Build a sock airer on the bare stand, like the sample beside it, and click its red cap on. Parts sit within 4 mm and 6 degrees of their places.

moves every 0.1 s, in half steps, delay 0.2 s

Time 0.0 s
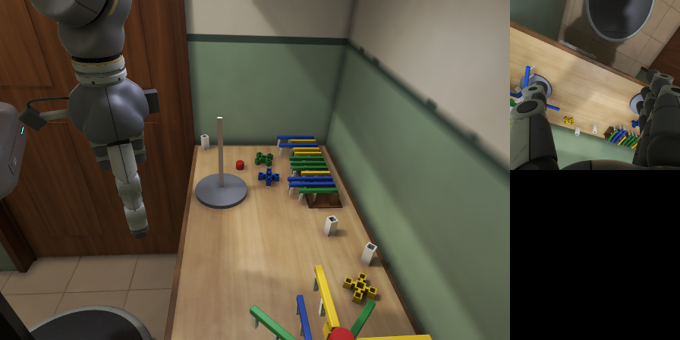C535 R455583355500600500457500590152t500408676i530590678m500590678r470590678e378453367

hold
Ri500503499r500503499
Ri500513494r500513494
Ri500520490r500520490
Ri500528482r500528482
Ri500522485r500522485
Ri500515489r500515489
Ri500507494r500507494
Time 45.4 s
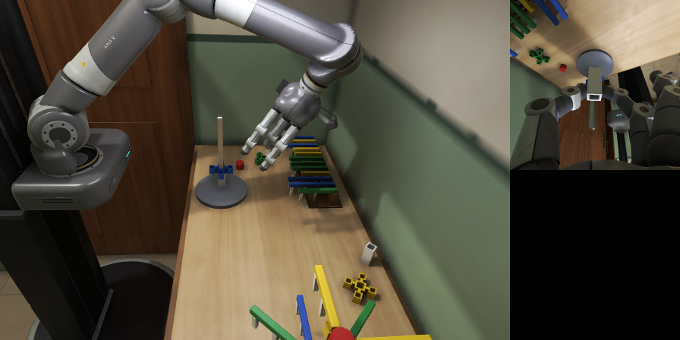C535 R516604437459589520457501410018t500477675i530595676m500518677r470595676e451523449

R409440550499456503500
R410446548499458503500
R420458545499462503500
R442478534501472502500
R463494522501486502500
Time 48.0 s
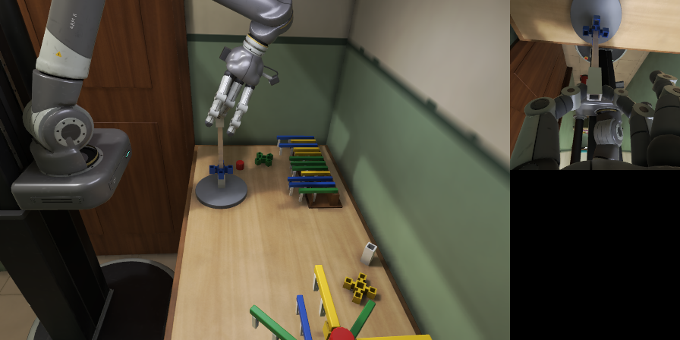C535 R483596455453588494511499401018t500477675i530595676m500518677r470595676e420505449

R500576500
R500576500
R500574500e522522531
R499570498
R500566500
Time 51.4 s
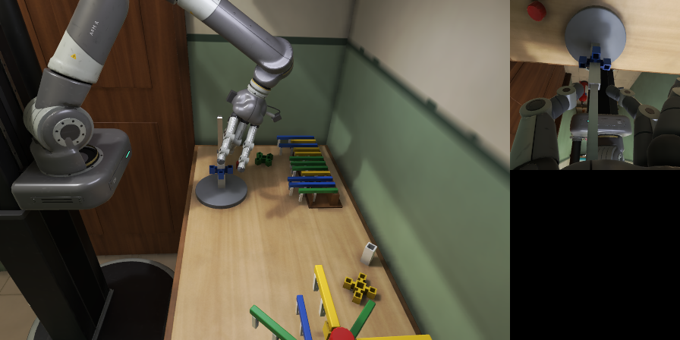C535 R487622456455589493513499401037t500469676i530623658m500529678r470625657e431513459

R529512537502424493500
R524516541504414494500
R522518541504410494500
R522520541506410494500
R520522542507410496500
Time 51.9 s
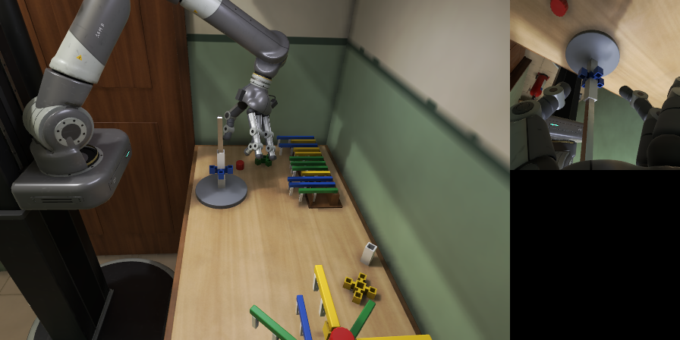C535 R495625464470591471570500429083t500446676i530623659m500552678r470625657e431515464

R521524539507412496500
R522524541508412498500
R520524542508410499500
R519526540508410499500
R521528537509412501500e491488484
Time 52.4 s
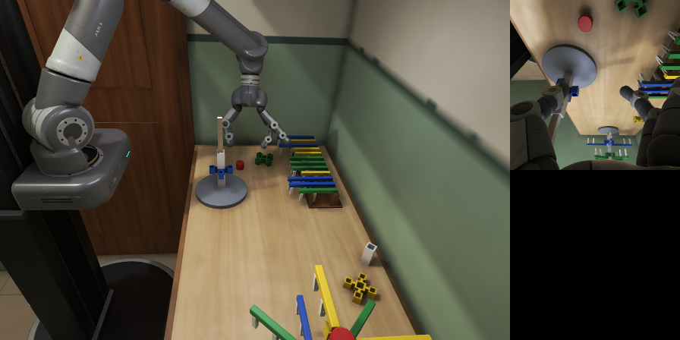C535 R502631476502594465600501507085t500445676i530623659m500553678r470625657e426513464

R521528537509412503500
R521528537508410504500
R522528535506410504500
R522530535506412506500
R521532533504412507500
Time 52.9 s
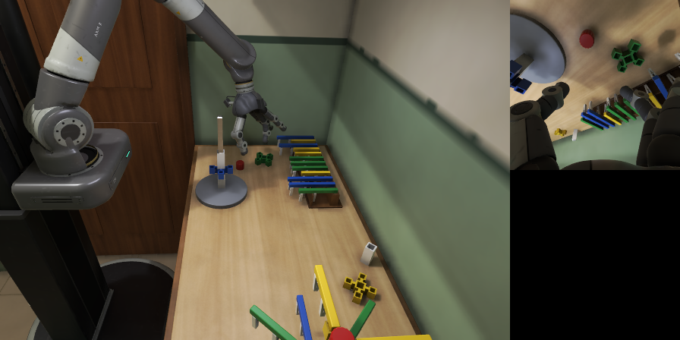C535 R508639487522596483559501581085t500445676i530623659m500553678r470625657e426511460

R521530531504412507500
R520528529502414508500
R519532527500416506500
R519536527500420506500
R516536522500438506500
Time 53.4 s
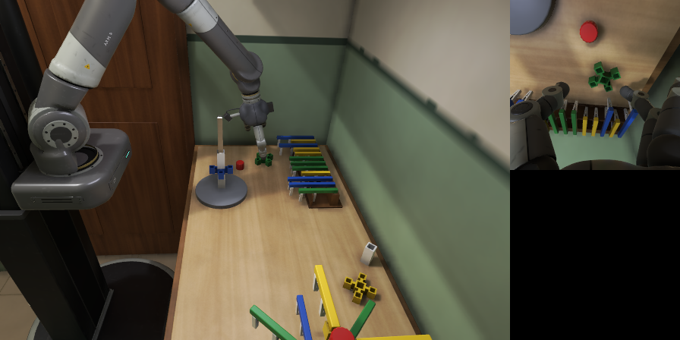C535 R514648497520598503479501598085t500445676i530623659m500553678r470625657e438514452

R511532515501460504500
R505520509500482500500
R501506502500496500500
hold
R499500498
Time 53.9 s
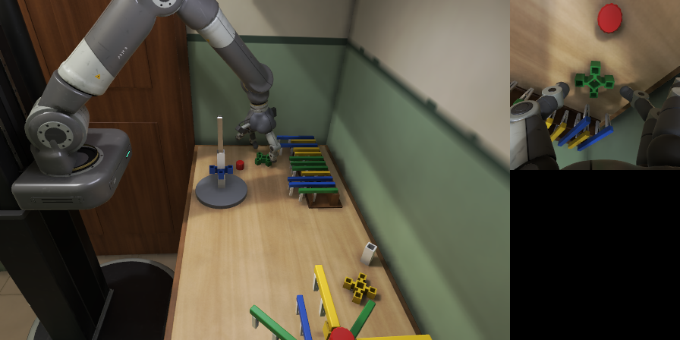C535 R517655502514599510441501581085t500445676i530623659m500553678r470625657e450521447

R499502498
R500512500
R502524499502502499500
R502530499
R502526499
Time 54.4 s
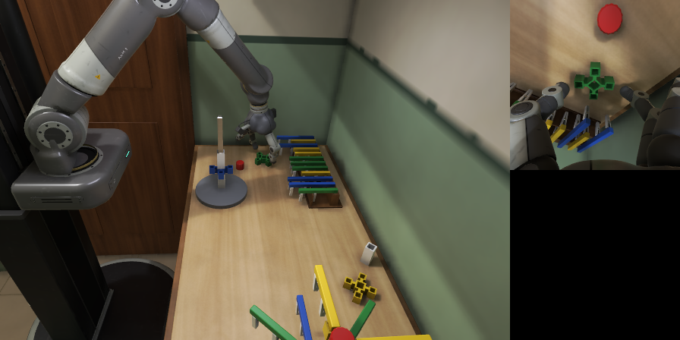C535 R517657502514599510441500581085t500445676i530623659m500553678r470625657e451522448

R500516500
hold
hold
hold
Rt500507500i500502498m500493500
Rt500501500m500498500
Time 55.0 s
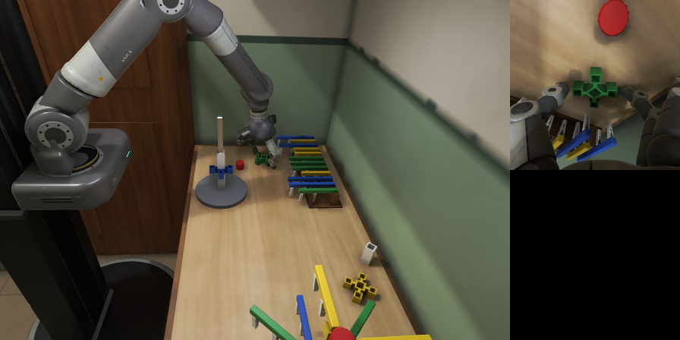C535 R517662502514598511442500581085t500445676i530623659m500553678r470625657e453525449

Rt500504500i500500499m500493500r500497502
Rt500505500i500502498m500495500r500501500
Ri500503497r500501499
Rt500505500m500495500
Rt500505500
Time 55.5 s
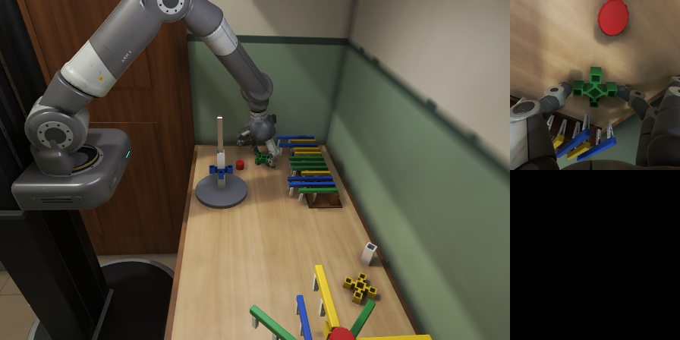C535 R517662502514598511442500581073t500450676i530620661m500546678r470623658e453525449

Rt500503499i500504497m500495499r500499501
Rt500506499i500500499m500489498r500494505
Rt500509498i500495504m500484497r500493506
R500492500i500492506r500492506
R500472500t500511499i500492506m500484498r500492506
R498456501i500492506r500492506
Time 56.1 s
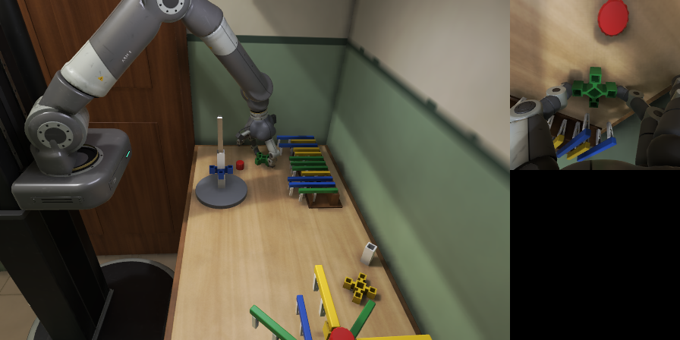C535 R517662502514598511442500581068t500452676i530619662m500544678r470619661e453525449

R497454499i500492505r500492505
R500464500i500492505r500492505
R502482499i500492505r500492505
Ri500492505m500483497r500492505
Ri500492504r500492505
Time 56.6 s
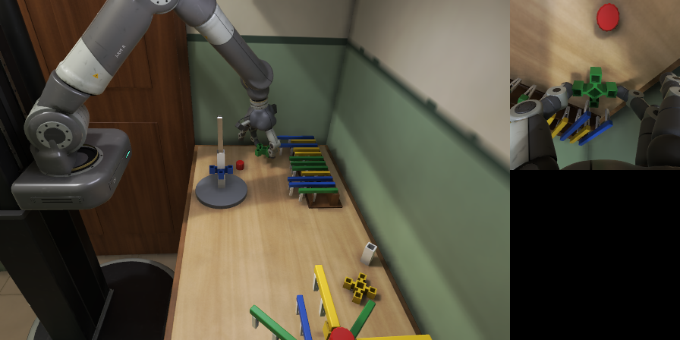C535 R517652502514598511442500581068t500453676i530607670m500544678r470608669e449520446

Ri500495502r500491504
R499490498500502500500
R500470494500504500500i500496501r500495502
R501442479500514500500
R500416456500530500500
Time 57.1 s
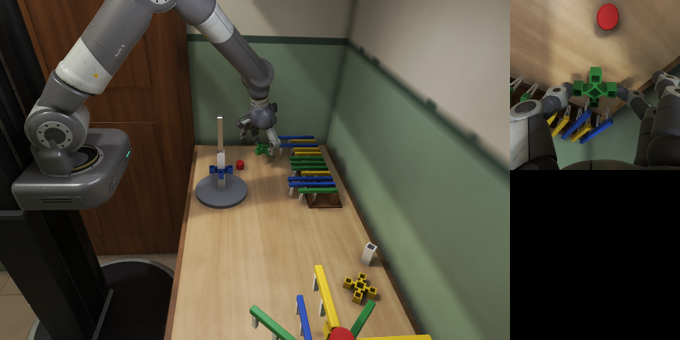C535 R517650501514598510443500582068t500453676i530598675m500544678r470595675e448520446

R496404436500544500500
R490402423500550500500
R482406420501552502500
R473410416499554503500
R461412418499554503500
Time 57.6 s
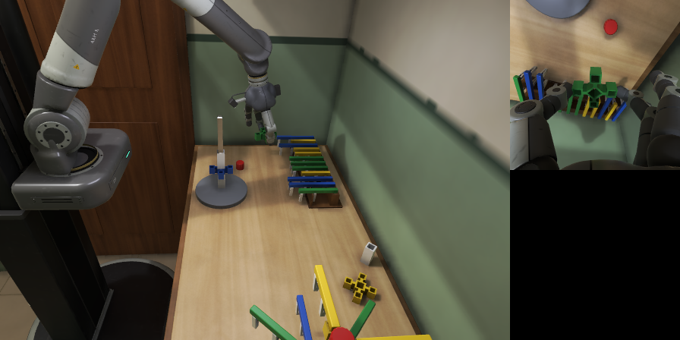C535 R516627486518598506474499597067t500453676i530594676m500544678r470594676e433508439

R450414424498554501500
R439416427498556501500
R427420435499556503500
R417428445499556503500
R411440453499556503500
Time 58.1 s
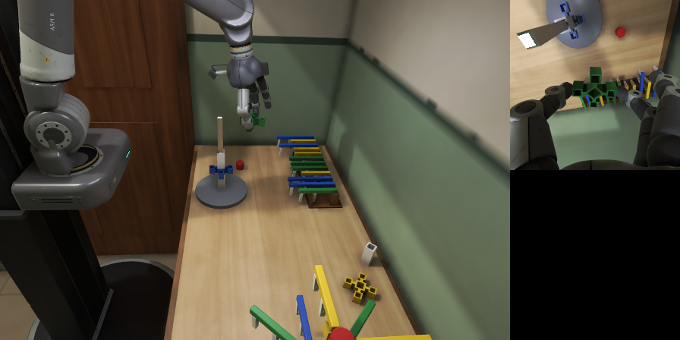C535 R502603465518598497526498597068t500453676i530594676m500544678r470594676e409498430

R417458466499548503500
R439484482497530503500
R466502492497514503500
hold
hold
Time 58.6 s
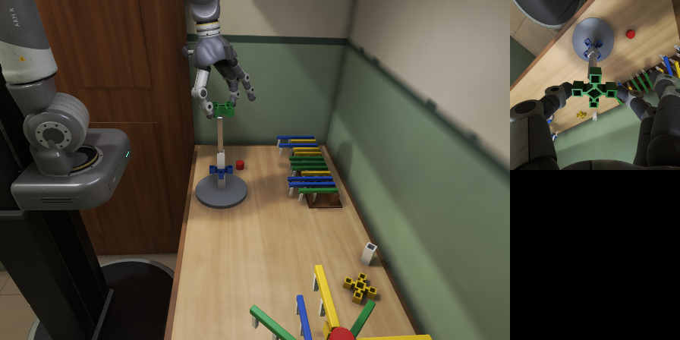C535 R482592456515598490561498579068t500453676i530594676m500544678r470594676e386496424

R500500500
hold
R498502501
R499506503502502499500
R499510503
R501510502
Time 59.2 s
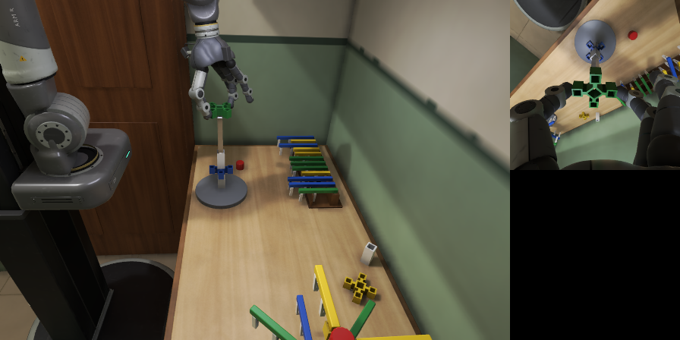C535 R481592455514598489562499578068t500453676i530594676m500544678r470594676e385496423

R500512500
R500512500
R500510500
R500508500
R500504500501500497500
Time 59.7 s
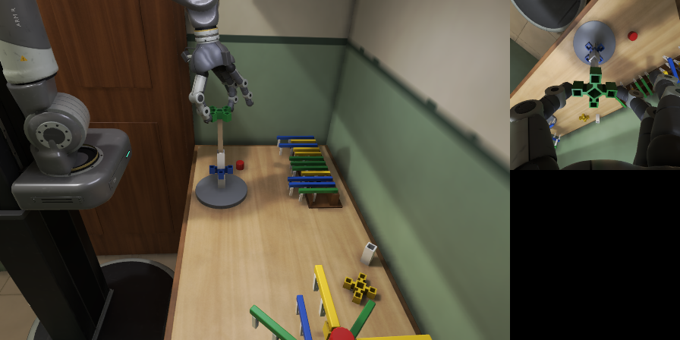C535 R481595456514598490563499578068t500453676i530594676m500544678r470594676e386496424

hold
R498500501500500500500
hold
R500500500
R500508500
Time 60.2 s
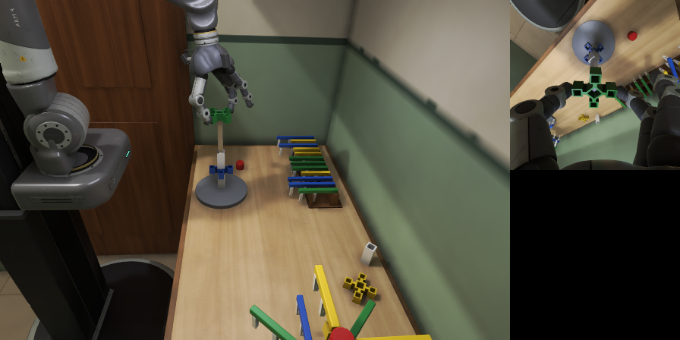C535 R481596456515598490563498578068t500453676i530594676m500544678r470594676e386496424

R500530500
R500552500
R500570500
R499578498
R500580500
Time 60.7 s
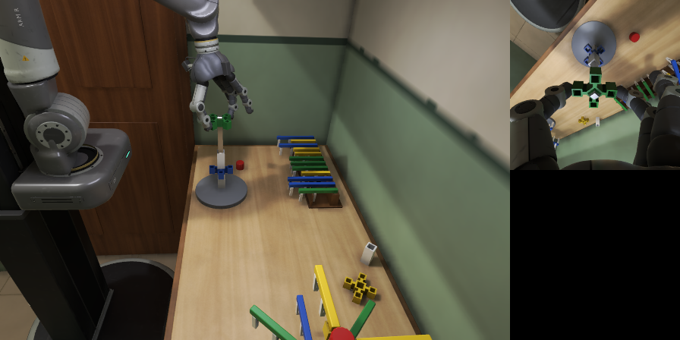C535 R481603456515598490563498578068t500453676i530594676m500543678r470594676e388496424

R500570500
R500546500
R499524498
R499508498
R500502500
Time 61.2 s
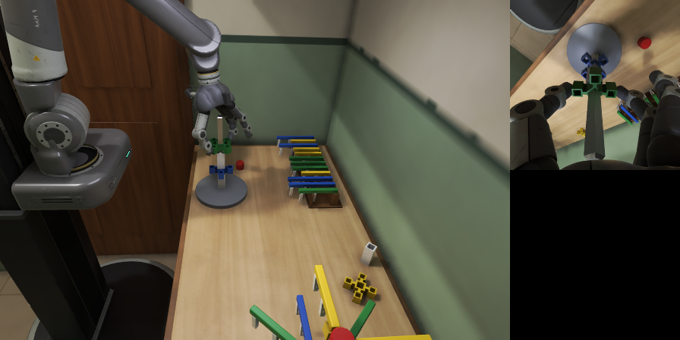C535 R481622456515598490563499578068t500453676i530594676m500543678r470594676e398497428

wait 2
Rt500507499m500490499
Rt500501500m500498500
Rt500501500m500499500
Rt500501500m500499500
R500492500t500501500
R496476501t500484500i500530481m500496500r500530481
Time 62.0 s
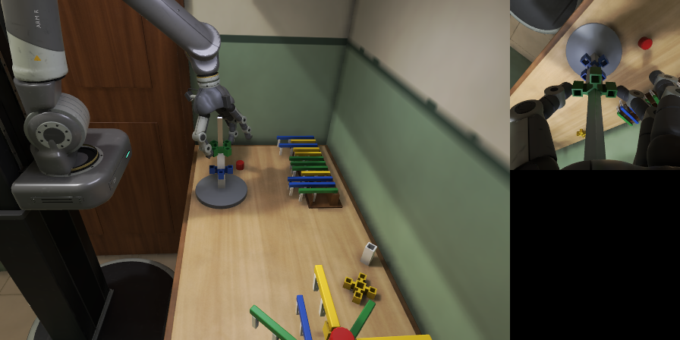C535 R481623456515598490563498578070t500452676i530594676m500545678r470594676e399497428

R493462504t500488500i500526485m500490498r500526485
R493460504t500494500i500513493m500485497r500512493
R494468502t500501500i500492505m500485497r500493505
R498484501t500501499i500506495m500516501r500502498
Rt500503499i500511491r500511491
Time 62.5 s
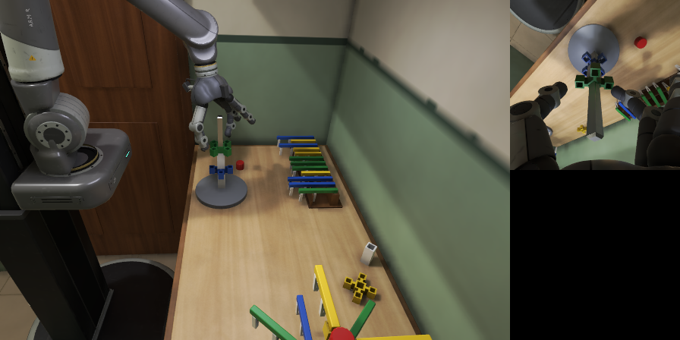C535 R480615457515598490563498578070t500441677i530616664m500535676r470616664e394496426

Ri500512491
Ri500505496
R500498494500504500500t500506500m500490500
R506498481499518498500t500512500m500488500
R516500465497538497500t500512500m500488500
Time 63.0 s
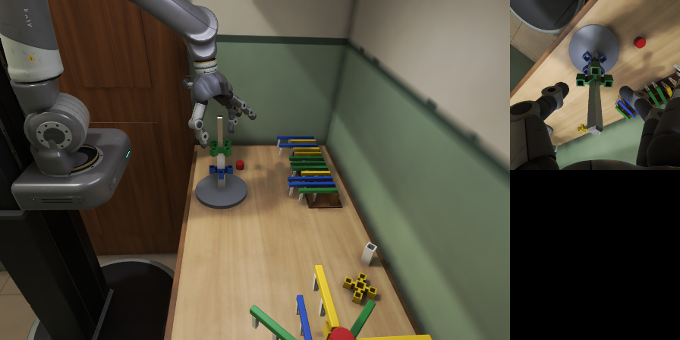C535 R480614457515598490563498578085t500444676i530625657m500553678r470624657e393496426

R531506452495562497500t500512500m500488500
R545510443493582498500t500512500m500488500
R550514442491590499500t500512500m500490500
R553516443491590499500t500510500m500495500
R556516444491590499500t500505500m500497500
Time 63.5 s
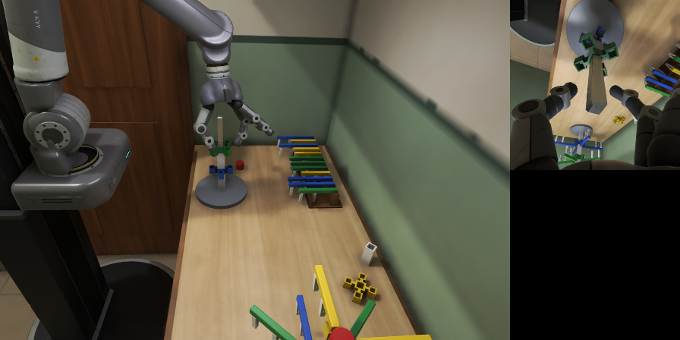C535 R488615445508597479594499534050t500460676i530625657m500533678r470624657e400497428

R559518443489590499500t500501500
R564518444490590501500t500503499i500498501m500493498r500498502
R566518443493590504500t500501500i500499500m500499500r500501500e602544515
R568520442493590504500t500505499i500499501m500494499r500498502e604554510
R570522444494590506500t500501500i500502498m500503501r500501499
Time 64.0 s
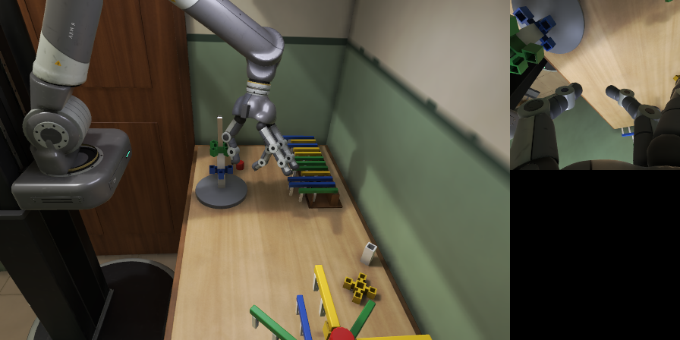C535 R503620429485595473586499449036t500467676i530623658m500527677r470624658e426504431

R572522443496590508500i500501499
R573522445496590508500
R573522447498588507500i500504496
R574522449500588506500i500505496
R574522449502590506500
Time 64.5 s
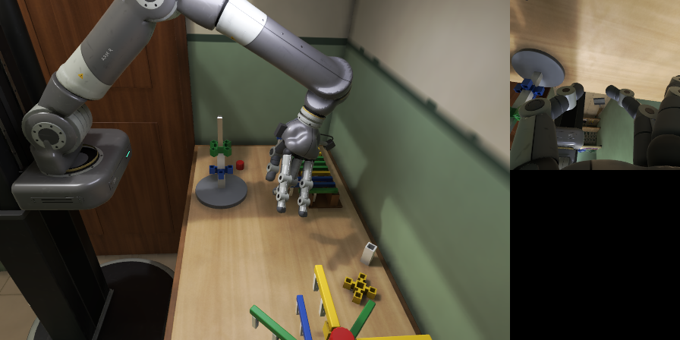C535 R522626414461592493516499401036t500469675i530620661m500528678r470623659e455522430

R574522451504590507500
R573522453506590506500i500501499
R574522455506590504500
R572522458507592502500
R572522462509592501500
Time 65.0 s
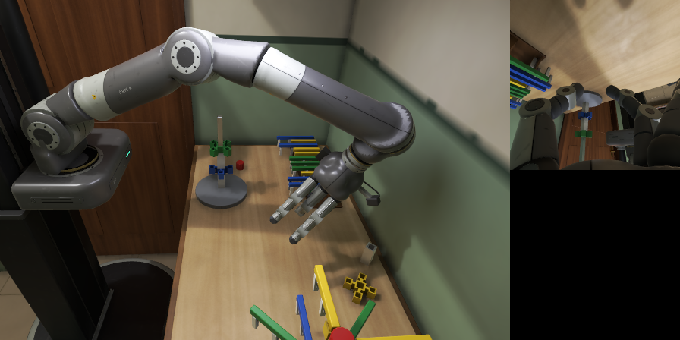C535 R543632402464588529435498424036t500469675i530625657m500529678r470623659e475549414

R571522465508592499500
R570522469510592497500
R569520473509592495500
R568522476507592496500
R571526479506590494500
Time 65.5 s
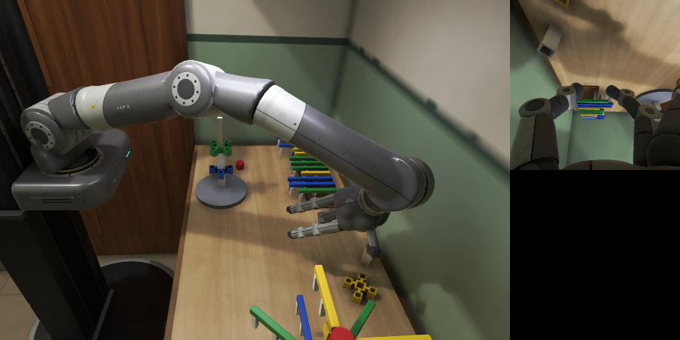C535 R563639393499584553400498501037t500469675i530625657m500529678r470623659e478561401

R567530485504580492500
R551528488502554493500
R532522494501528496500
R514510498
hold
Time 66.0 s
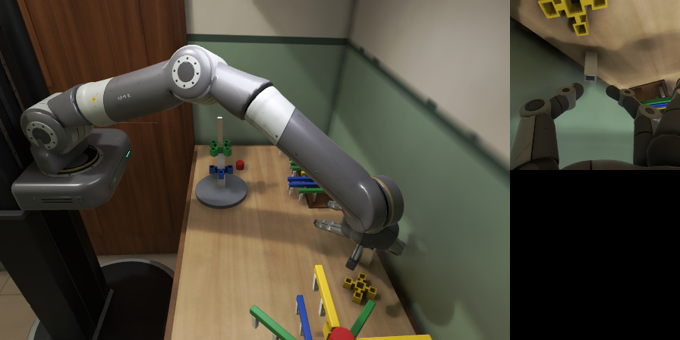C535 R580646388536581546422499562037t500469675i530625657m500529678r470623659e478556407

hold
R500500500
R500504500
R501514502499500498500
R501522504
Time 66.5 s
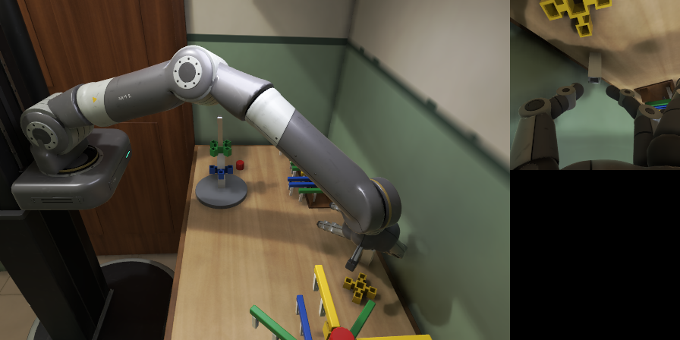C535 R581647388537581545423500564037t500469675i530625657m500529678r470623659e478556407

R503528503
R503526501
R500524500
R498520501
hold
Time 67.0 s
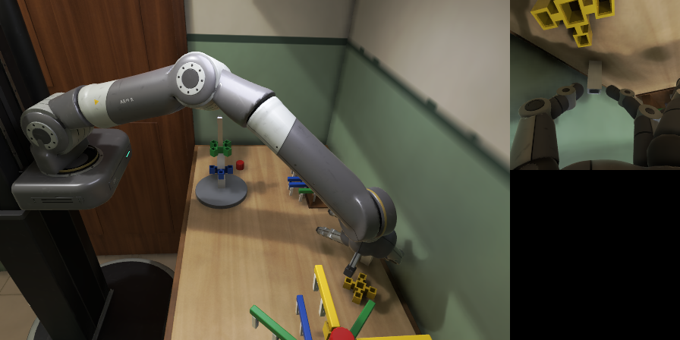C535 R581654388538581545423500564037t500469675i530625657m500529678r470623659e479559407

R500502500
hold
hold
Rt500506500m500494500r500502498
Rt500511500m500488500
Rt500511500
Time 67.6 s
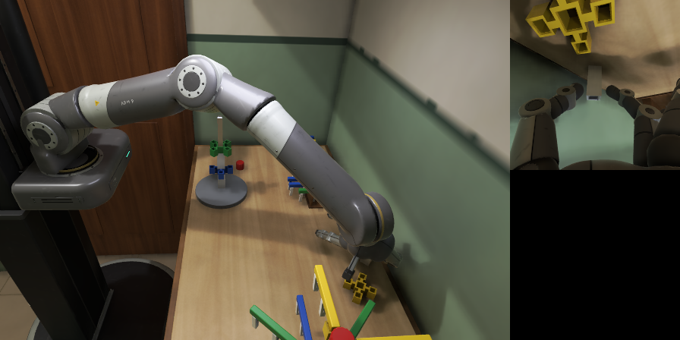C535 R581656388538581545423500564036t500469675i530625657m500529678r470623659e479560407

Rt500502500i500499501m500496499r500502498
Rt500505499i500496503m500492497r500499500
Rt500508497i500493506m500487494r500496504
R500492500i500493506m500487495r500493506
R500472500t500510497i500492506m500487496r500493505
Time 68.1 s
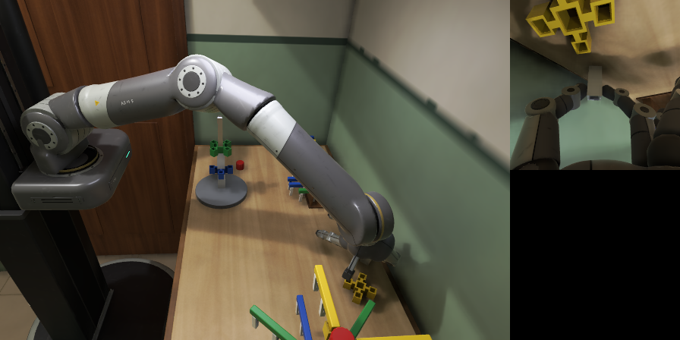C535 R581656388538581545423500564019t500477676i530622659m500519677r470619662e479560407

R500456500i500492506m500487496r500493505
R500454500t500509497i500492506r500493505
R500464500i500492505r500493505
R500482500i500492505m500486495
R500496500r500498501
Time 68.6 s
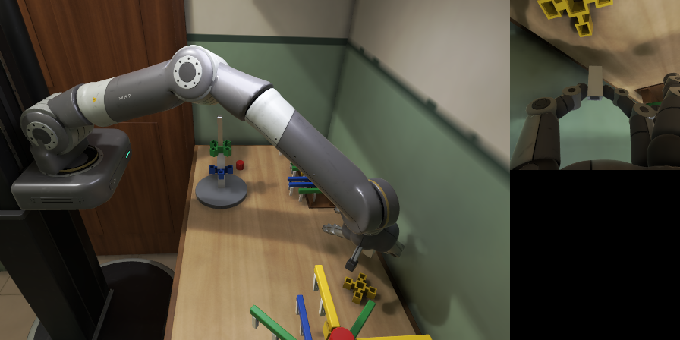C535 R581647388538581545423500564018t500478675i530611668m500519678r470610669e478556408

Ri500493504r500501499
hold
R494492502
R484476509499498498500
R466458524499494498500i500498501
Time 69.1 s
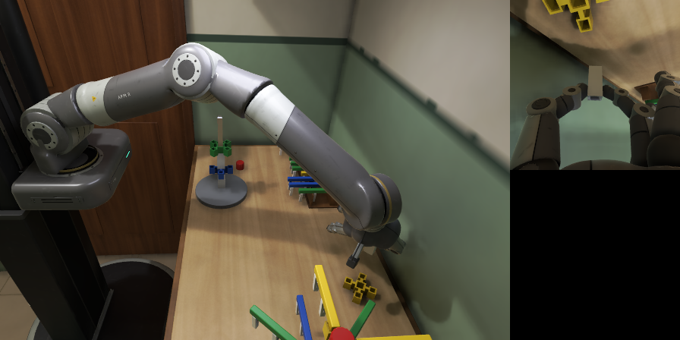C535 R581645388538581545423500564018t500478675i530601674m500519678r470603673e477555408

R441442540500486500500
R422434552499480503500
R412432558499476503500
R408434561501474504500
R407438564501476504500
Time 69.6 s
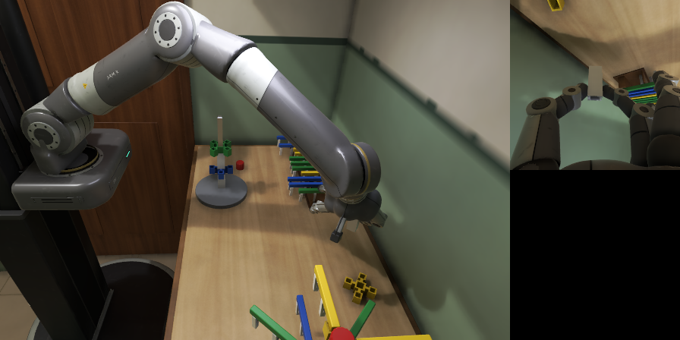C535 R567632398534581548417502555018t500478675i530599675m500519678r470603673e469539414

R406440562501476504500
R405438564501476504500
R407440564501476504500
R407440564501476502500
R405442564501476502500
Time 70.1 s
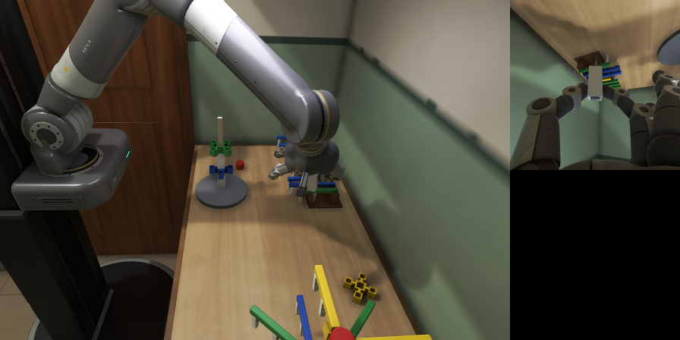C535 R541615415522581554407501536018t500478675i530599675m500519678r470603673e451518422

R403442565501476504500
R405444564501476504500
R405444564499474504500
R403444565499474504500
R403448565501476502500
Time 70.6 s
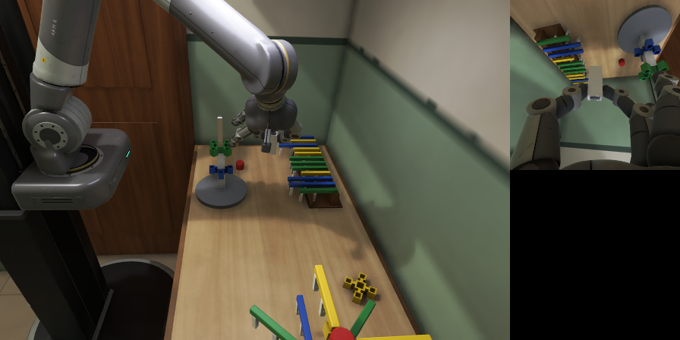C535 R515599432510581558401501516018t500478675i530599675m500519678r470603673e426504425

R403452565501476502500
R405456564501474504500
R418466558499478504500
R440486542499486503500
R464500524501492502500
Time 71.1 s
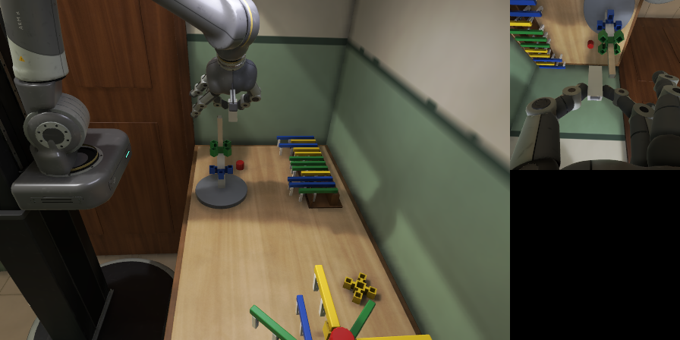C535 R489586450496581558400500494018t500478675i530599675m500519678r470603673e401497422

R486502509
hold
hold
hold
R500502500
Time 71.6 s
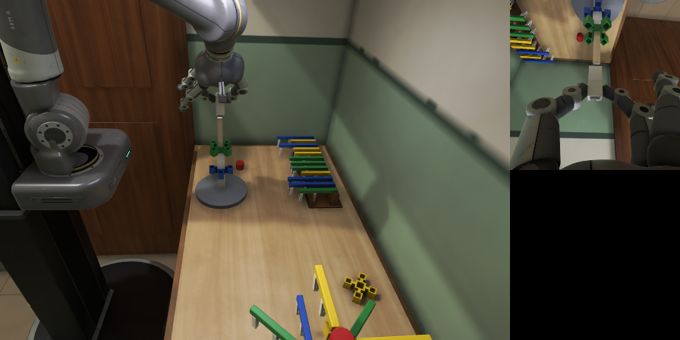C535 R482585454493581558401499489018t500478675i530599675m500519678r470603673e394496421

R497506499501498502500
R497510499
R499512498
R500512500
R500510500
R500510500
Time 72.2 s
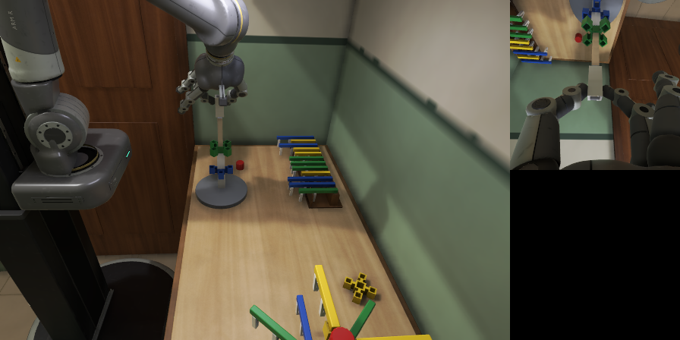C535 R482587454492581558401498488018t500478675i530599675m500519678r470603673e395496421

R500510500
hold
hold
hold
R500518500
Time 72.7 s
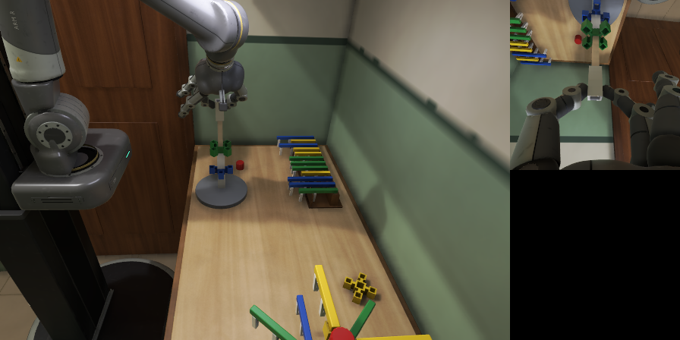C535 R482590454491581558401498488018t500478675i530599675m500519678r470603673e396497422

R500538500
R500556500
R499564498
R499564498500502500500
R499560498
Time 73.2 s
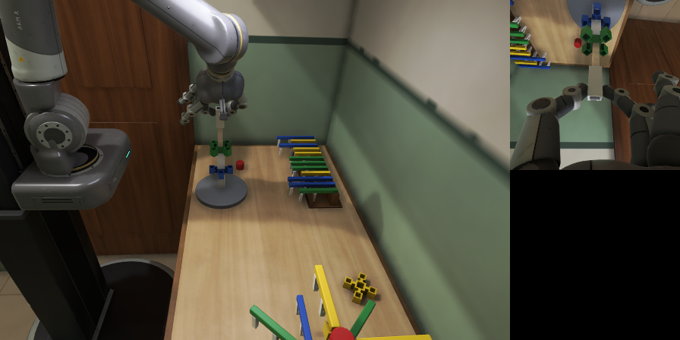C535 R482597454491581558401498488018t500478675i530599675m500519678r470603673e400497423

R499542498
R499522498
R499510498
hold
hold
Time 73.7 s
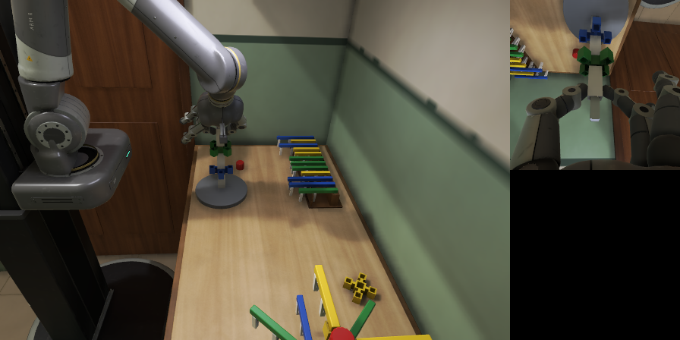C535 R482611454492581558401498489018t500478675i530599675m500519678r470603673e407498425

hold
Rt500507498i500499500m500490497r500504498
Rt500502499m500497499r500501499
Rt500499500i500501500m500501500r500499500
Rt500498500i500501500m500502500r500499501
Rt500497500m500503500
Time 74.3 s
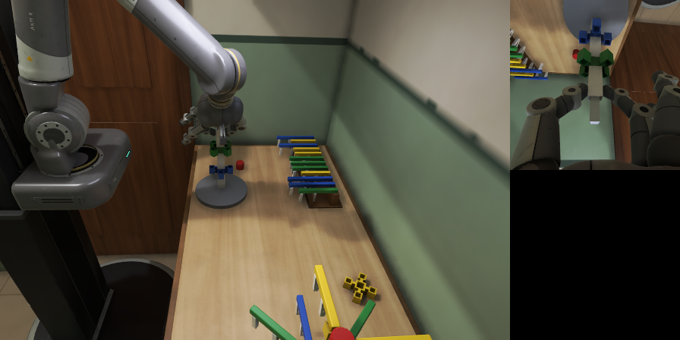C535 R482611454492581558401498489018t500478675i530598675m500520678r470605672e407498425

Rt500496500m500504500
Rt500493500i500512492m500507500r500510493
Ri500519488r500511493
Ri500520487r500516488
Ri500514489r500513490
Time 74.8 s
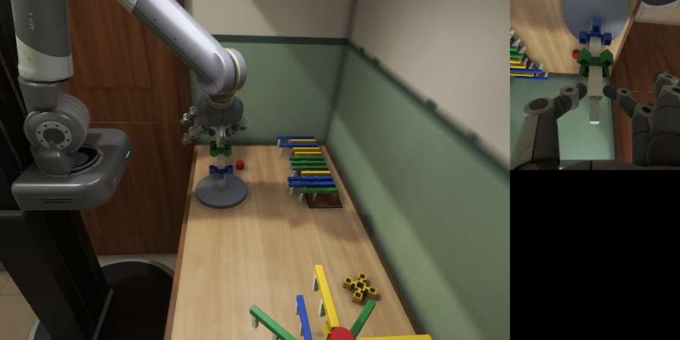C535 R482611454492581558401498489028t500473676i530601674m500525678r470605672e407498425

Ri500507494
Ri500505496r500505496
R499496498r500504497
R501484489i500505496
R504472480
